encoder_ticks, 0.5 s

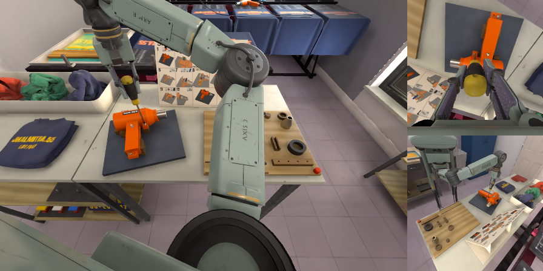R joints -5 109 -72 83 -72 110 -130, 565 399 239, -2 -1 -100, -70 71 1, 30. Torso joints 610. Base. Head 20 50. Camera 229 26 535, 60 22 -77, 34 -94 0
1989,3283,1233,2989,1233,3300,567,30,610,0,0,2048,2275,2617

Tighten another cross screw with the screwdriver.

1992,3282,1223,2994,1237,3289,636,22,610,0,0,2048,2276,2617
